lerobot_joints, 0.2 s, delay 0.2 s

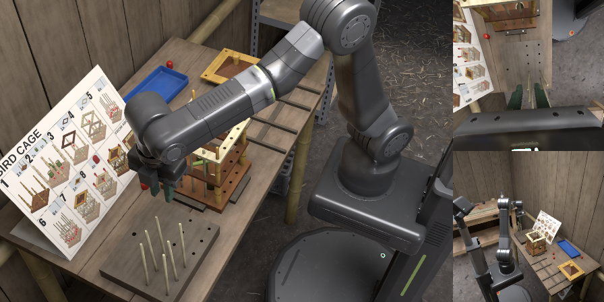R joints -56 35 69 0 76 -33, 418 416 231, 0 -1 -100, -100 1 0, 25. Torso joints 466. Base. Camera 10 929 1081, 30 -60 -75, -89 -45 0
{"j1.pos": -56.3, "j2.pos": 35.2, "j3.pos": 68.7, "j4.pos": -0.4, "j5.pos": 76.4, "j6.pos": -33.3, "grip.pos": 22, "t1.pos": 466.0, "forward.pos": 0.0, "left.pos": 0.0, "turn_left.pos": 0.0}

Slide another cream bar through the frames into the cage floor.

{"j1.pos": -57.7, "j2.pos": 39.9, "j3.pos": 68.9, "j4.pos": -0.2, "j5.pos": 71.0, "j6.pos": -32.4, "grip.pos": 22, "t1.pos": 466.0, "forward.pos": -0.1, "left.pos": -0.1, "turn_left.pos": 0.0}
